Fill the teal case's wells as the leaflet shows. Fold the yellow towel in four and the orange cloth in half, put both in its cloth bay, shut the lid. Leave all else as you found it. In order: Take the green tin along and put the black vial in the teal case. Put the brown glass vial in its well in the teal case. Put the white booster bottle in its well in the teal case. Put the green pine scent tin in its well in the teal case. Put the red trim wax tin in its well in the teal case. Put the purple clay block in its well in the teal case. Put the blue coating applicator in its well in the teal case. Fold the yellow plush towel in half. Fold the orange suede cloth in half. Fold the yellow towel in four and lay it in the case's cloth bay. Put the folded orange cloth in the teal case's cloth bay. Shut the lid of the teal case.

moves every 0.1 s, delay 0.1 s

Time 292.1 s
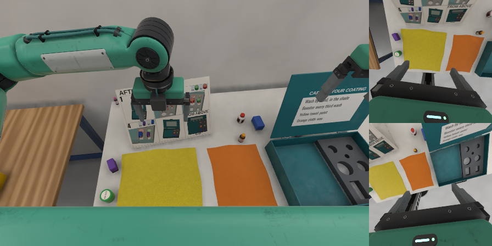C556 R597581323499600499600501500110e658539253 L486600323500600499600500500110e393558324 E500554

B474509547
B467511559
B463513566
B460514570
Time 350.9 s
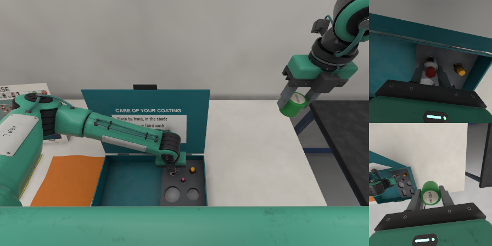C555 R568585322500600500600500500046e648524275 L488684316500600500600500500036e402594321 E500554

L500505499
L499505499
L499505499
L499505499
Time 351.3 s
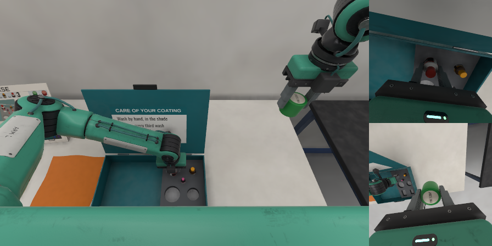C555 R568585322500600500600500500046e648524275 L488687316500600500600500500036e402595320 E500554

L499505499
L499505499
L499504499
L499502500
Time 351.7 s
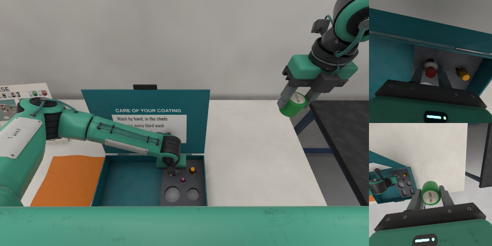C555 R568585322500600500600500500046e648524275 L488689316500600500600500500036e403597320 E500554

hold
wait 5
L498499499
hold
hold
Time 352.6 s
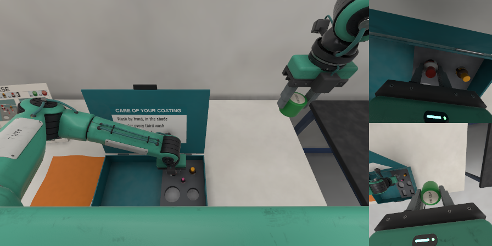C555 R568586322500600500600500500046e648524275 L488689317500600500600500500036e402597320 E500554

hold
R486516493 L500500499500501500510
R474534487 L499496499
R468541485 L498477499500500500500e496486505
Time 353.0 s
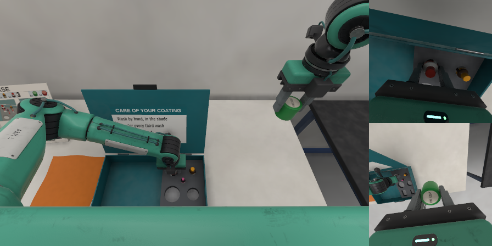C555 R563593320500600500600500500046e646525281 L488689317500600500600500499046e402596320 E500554

R468540486e479499534 L495458500e491475508
R469540485e475501536 L487451500e482470504
R469540484e473505539 L477453501e472470498
R468541484e469509541 L468457502e465469492
